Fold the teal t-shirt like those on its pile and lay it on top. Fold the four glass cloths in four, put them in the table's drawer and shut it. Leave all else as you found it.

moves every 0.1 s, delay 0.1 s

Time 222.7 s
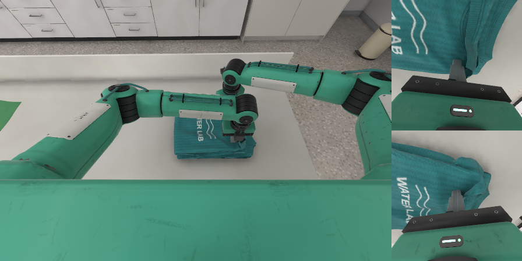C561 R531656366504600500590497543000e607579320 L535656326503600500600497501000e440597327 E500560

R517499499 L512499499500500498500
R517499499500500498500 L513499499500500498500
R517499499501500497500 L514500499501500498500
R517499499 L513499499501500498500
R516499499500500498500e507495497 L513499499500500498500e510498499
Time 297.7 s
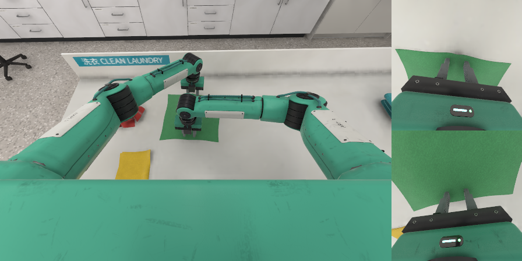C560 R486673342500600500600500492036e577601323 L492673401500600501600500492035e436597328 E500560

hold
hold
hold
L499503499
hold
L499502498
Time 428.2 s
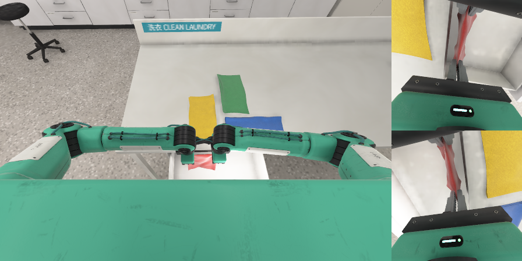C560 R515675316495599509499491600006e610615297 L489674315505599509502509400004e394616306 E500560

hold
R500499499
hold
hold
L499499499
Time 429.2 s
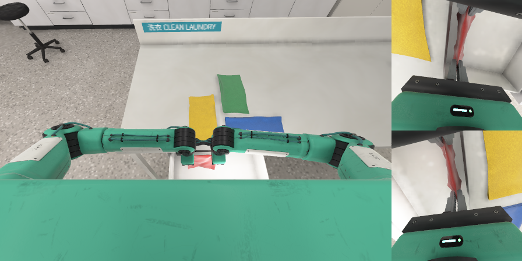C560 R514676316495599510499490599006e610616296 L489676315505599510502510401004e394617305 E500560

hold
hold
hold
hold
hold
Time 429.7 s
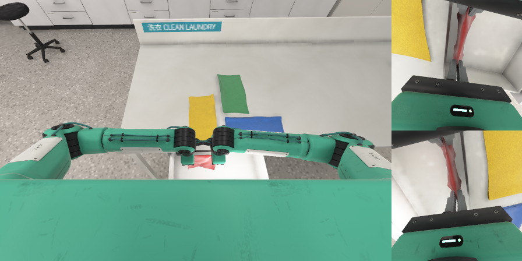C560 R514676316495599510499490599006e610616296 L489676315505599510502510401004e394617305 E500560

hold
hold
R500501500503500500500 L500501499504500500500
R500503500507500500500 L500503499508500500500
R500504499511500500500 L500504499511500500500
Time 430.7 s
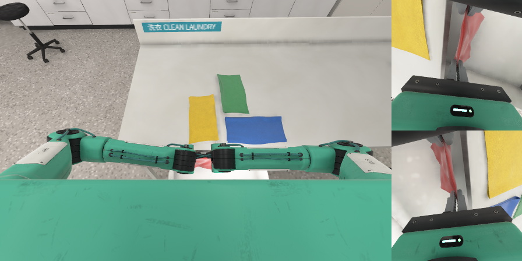C560 R514679316494593536498464593005e611620291 L489679315505593537502536407004e394620302 E500560

R499503498512500500500 L500503499511500500500
R499502498508500500500 L500501499508500500500
L500501499505500500500
hold
hold
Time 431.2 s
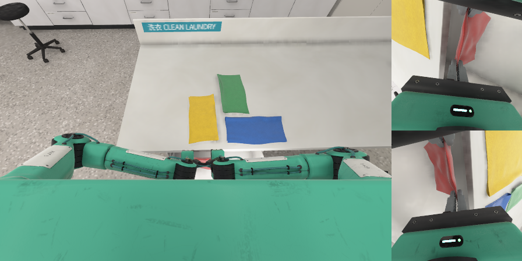C560 R514681316494585553498447585005e610623288 L489680315505585553502553415004e395623300 E500560

L499499499
hold
R500499499
hold
L499499500
hold
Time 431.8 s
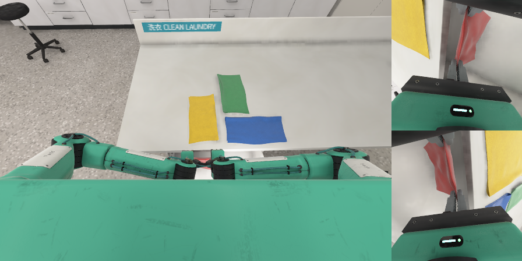C560 R514681316494585552498447585005e610623288 L489680315505585553502553415004e395623300 E500560

hold
hold
hold
hold
hold
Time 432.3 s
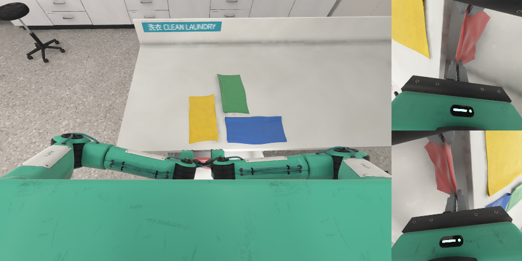C560 R514681316494585552498447585005e610623288 L489680315505585553502553415004e395623300 E500560

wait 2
R500504497 L500505496500500501500
R500510494501500500500 L500510493
R500514490 L500513489
R501515486500500500500 L500514485
R500513482 L500514482499500500500
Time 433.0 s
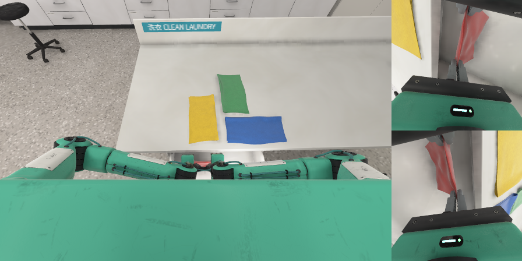C560 R514686313494585553498447585005e610625285 L489685312504585553501553415004e396625298 E500560

R500511480499500500500e499504493 L500512481e503505494
R500508483 L500507483499500500500
R500504488 L500503488
R500501493 L500502493
L500500497
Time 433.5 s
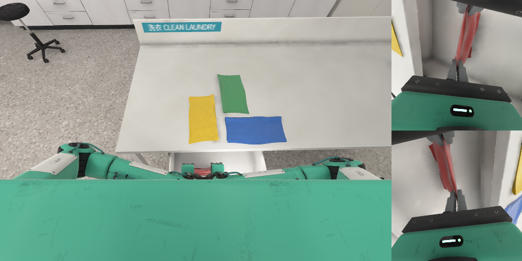C560 R515691305494585552498448585005e610628282 L489690304504586551501551414004e397628295 E500560

R500500499
hold
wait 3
R500494500498500500500 L500494500498500500500
R500488501496500500500 L500489501497500500500
R499484503494500500500 L500485503495500500500
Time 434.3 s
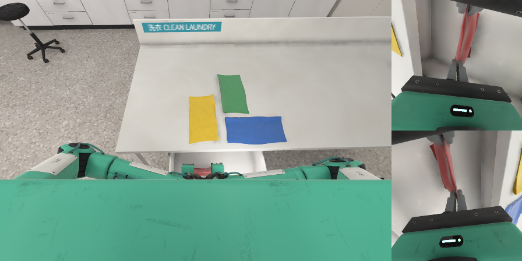C560 R515691304494585552498448586005e610627282 L489690304504586551501551414004e397628295 E500560

R499483505493500500500 L500483506494500499500
R499486507493500500500 L499486508493500499500
R500490509493500500500 L499490509493500500500
R500493510492500500500 L500493511493500500500
R500494513492500500500 L500495513493500500500
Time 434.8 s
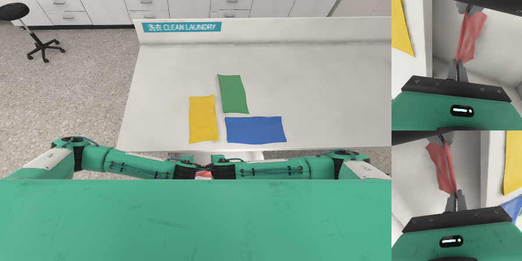C560 R515683308494592540498460592005e611623286 L489682307505592540502540408004e395624298 E500560

R499496516493500500500 L500496515493500500500
R499497517493500500500 L500497517493500499500
R500498514495500500500 L499498514494500499500
R500499510497500500500 L499499510496500500500e499492508
R499499505 L499499505
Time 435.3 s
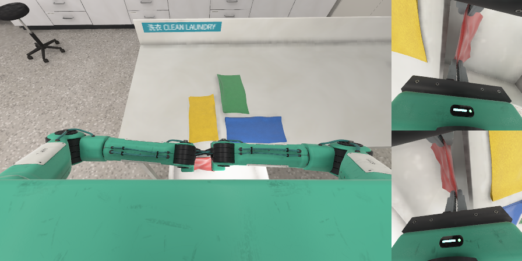C560 R514681316494596527498473596005e610620292 L489681316505596527502527404004e394620302 E500560

hold
R500499499500500500500
hold
hold
hold
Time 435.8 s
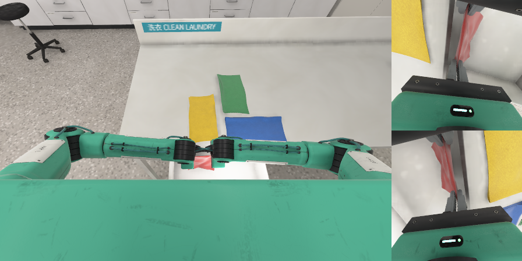C560 R514681318494596526498474597005e610619293 L489680317505596526502526403004e394618303 E500560

hold
hold
hold
hold
hold
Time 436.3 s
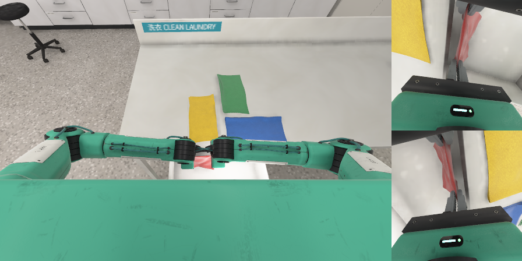C560 R514681318494596526498474597005e610619293 L489681317505596526502526403004e394618303 E500560

hold
hold
hold
hold
hold
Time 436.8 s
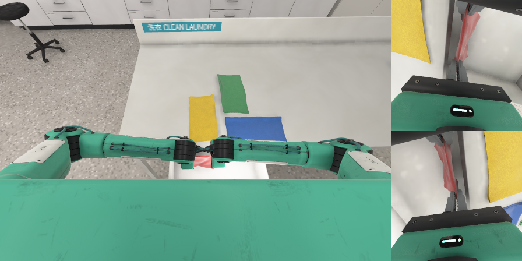C560 R514681318494596526498474597005e610619293 L489681317505596526502526403004e394618303 E500560

R500531466e499513485 L501531465
R501560433 L501560433
R502560424 L501559424
R501545436 L501545435
R500531460 L500532459
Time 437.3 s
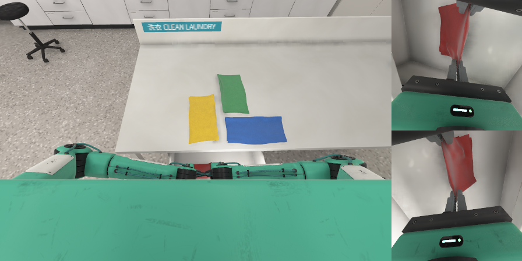C560 R515700296494596526498474597005e610628281 L489700295505596527502526404004e396630291 E500560

R500518482 L500518482e503506492
R501508495 L500507495
hold
hold
hold
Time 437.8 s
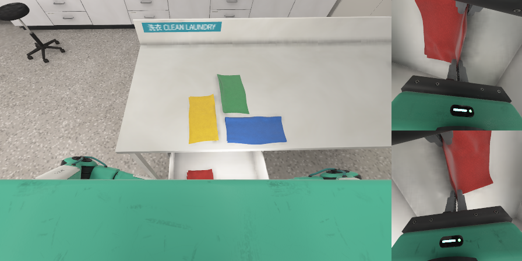C560 R515710285494596526498474597005e608633273 L489710284505596526502526403004e398635285 E500560

R500499499500500500513 L499500499500501500514
hold
L500500499500500500500
L500499499
R500500499500500500514 L500499499500500500514
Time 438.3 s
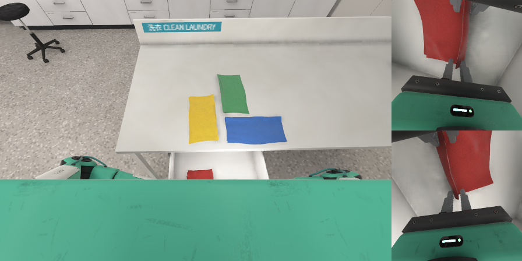C560 R515710285494596526498474597018e609633274 L489710284505596526501526403018e398635285 E500560

hold
hold
hold
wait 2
R500490497500500499500 L500490497
R500480494499500499500e502497505 L499480495499500500500
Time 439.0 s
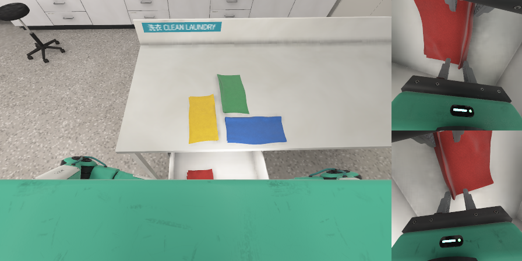C560 R515710285494597525498474597032e609633274 L489709284505596526501526403032e398635285 E500560

R500472495e504494507 L499472495498499500500
R500466497498500500504e504493508 L499466498498499500505
R500463503497500500500 L499464504497500500500
R501464510497500499503 L498465510496500500505
R501466516496500499500 L498466516496500500500
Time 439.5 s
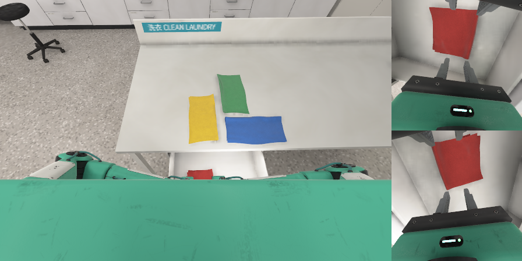C560 R515692284494597522498478598040e611629277 L489692284505598522502521402040e395632288 E500560

R500468519496500500503 L498468519496500500503
R500469521497501500500 L499470521497500500500e498484519
R500470522497501500503 L500470522497500500500
R500471524497500500500 L500471525497500500500
R501471527497500500500 L500471528497500500505
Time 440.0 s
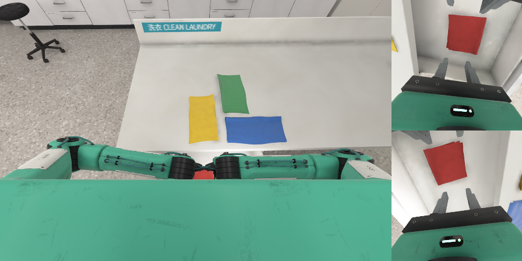C560 R516675296495599515499485599046e612623286 L488674296506599515502515401043e393624297 E500560

R500474529497500500500 L499474529497500501500
R500477530497500499505 L500477530498500501500
R501482531497500499500 L500482531498500500500
R501487532497500500500e499485517 L500487533497500500505
R501491533498500500500 L500491533497499500500
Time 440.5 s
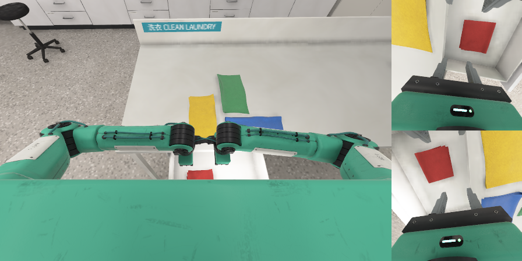C560 R516662313495600509498491600051e611615296 L488662313505599509501509400053e393615306 E500560

R501493535498500499505 L501494534498499500500
R501495535497500499500 L500496535498500501500
R501496536497500499500 L500496537497500501505
R501496537498500499500 L501496538497500501500
R501497537498500499504 L501497537498500501500
